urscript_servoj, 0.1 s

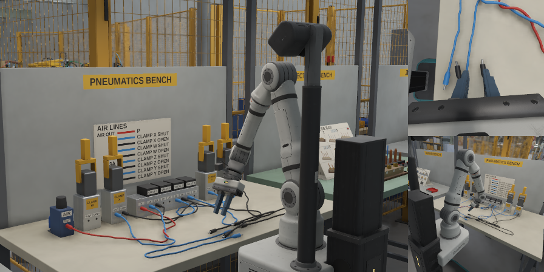R joints 9 13 137 42 47 -140, 386 59 82, -6 50 -86, 99 13 1, 24. Torso joints 479. Base. Camera -955 1321 633, 74 -65 -15, -66 -75 0
servoj([0.1541, 0.2338, 2.3973, 0.7317, 0.8117, -2.4487])
rq_move(198)
set_torso([0.479])
set_base([0.000, 0.000, 0.0000])

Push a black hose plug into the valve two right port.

servoj([0.1599, 0.2262, 2.4207, 0.6429, 0.8463, -2.5246])
